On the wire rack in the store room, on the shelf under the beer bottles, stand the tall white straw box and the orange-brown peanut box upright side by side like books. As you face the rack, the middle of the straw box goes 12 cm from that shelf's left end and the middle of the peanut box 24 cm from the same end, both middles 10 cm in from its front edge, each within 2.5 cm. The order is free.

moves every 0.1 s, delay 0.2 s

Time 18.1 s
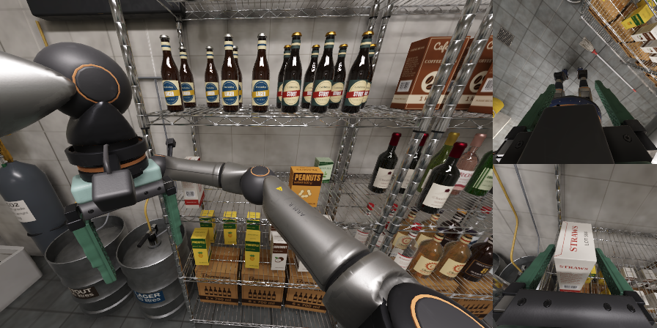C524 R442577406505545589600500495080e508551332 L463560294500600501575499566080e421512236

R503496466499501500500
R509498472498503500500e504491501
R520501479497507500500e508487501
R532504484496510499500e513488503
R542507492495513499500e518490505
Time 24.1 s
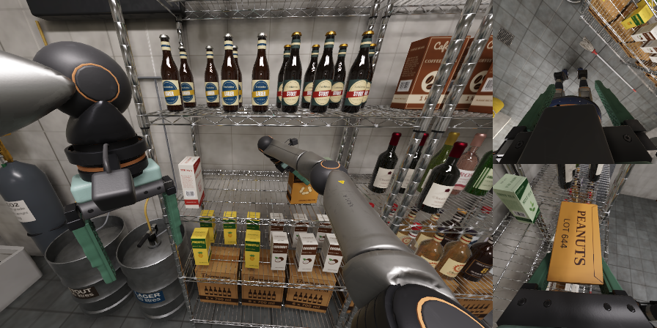C524 R563589406573568504505500400059e550551339 L463560294500600501575499566080e421512236

hold
R492497499500496499500
R483496500500492499500
R475495500500489500500
R471495500500487500500
R466495500500484500500
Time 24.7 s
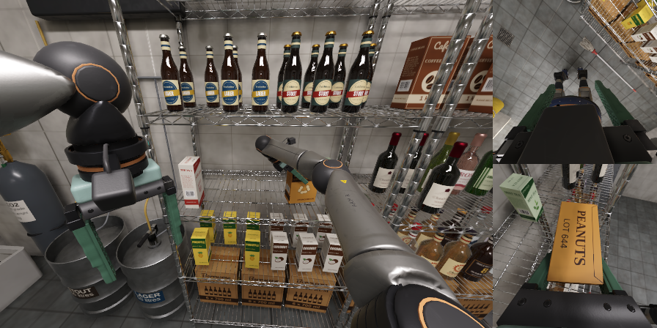C524 R558589406573568510513500401059e551550339 L463560294500600501575499566080e421512236

R463496500499482500500
R461496500500482499500
R460497500500482499500
R460497500500482500500e494493500
R461498500500482500500
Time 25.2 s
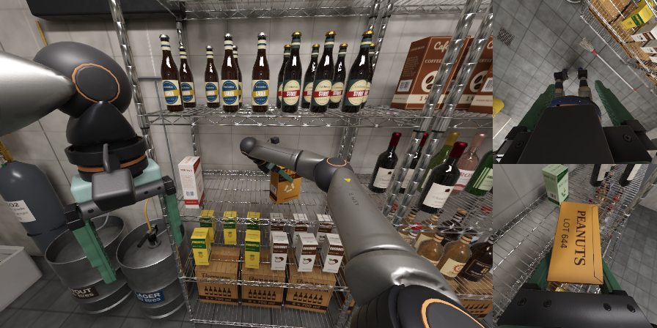C524 R538587407566567533544500410059e551549339 L463560294500600501575499566080e421512236

R460498499500482500500
R460499499500482500500
R460499499500482500500
R460499499500482500500
R460499499500482499500
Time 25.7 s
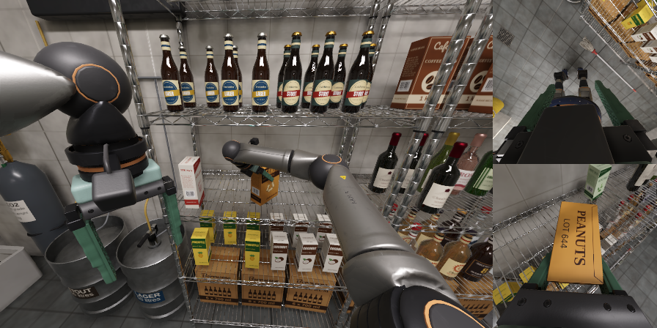C524 R517587407551568553572500431059e548547339 L463560294500600501575499566080e421512236

R459499499500481499500
R460500498500482500500
R460501498500482500500
R459502498500481500500
R460503497500482500500
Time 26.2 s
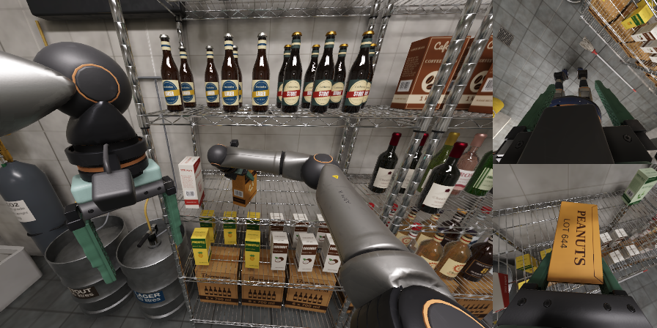C524 R495587407530568567592499460059e542547339 L463560294500600501575499566080e421512236

R465503497500484500500
R470503498500487500500
R478502498500490500500
R484501498500492500500
R492500499
